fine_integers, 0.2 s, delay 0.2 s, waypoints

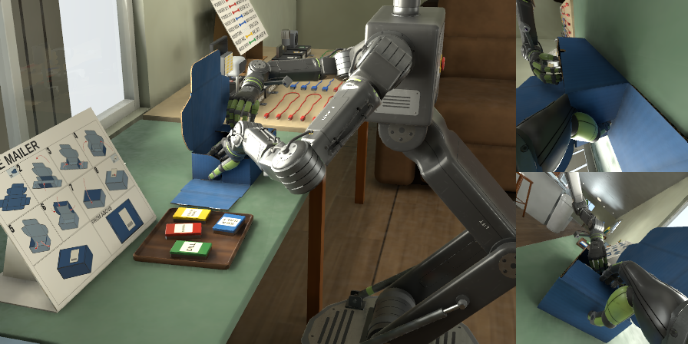R 464 -92 80, -1 48 -88, -1 88 48, 63, tips 16 8 124, 21 85 125, 4 87 125, -12 85 122, -27 87 110. L 485 126 20, 73 5 -69, 2 100 8, 0, tips 16 -40 124, 20 -53 125, 4 -51 125, -12 -50 120, -27 -49 109. Base. Camera -142 1770 727, 27 -89 -37, -96 -29 -1
46412,-9153,7980,119,-30388,-7784,6279,1555,808,12417,2118,8508,12534,373,8665,12495,-1240,8505,12165,-2730,8746,10964,48498,12567,1967,602,23268,898,0,1611,-4023,12391,2007,-5278,12498,383,-5142,12456,-1171,-5007,12013,-2702,-4913,10932,0,0,0

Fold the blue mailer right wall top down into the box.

46585,-9026,7710,105,-30492,-7482,6170,1538,911,12420,2116,8466,12539,371,8586,12594,-1237,8503,12165,-2723,8746,10965,48447,12927,527,637,22818,890,0,1883,-6906,10982,1965,-3812,11853,448,-4655,12147,-1232,-4968,12004,-2691,-4899,10926,0,9,-6
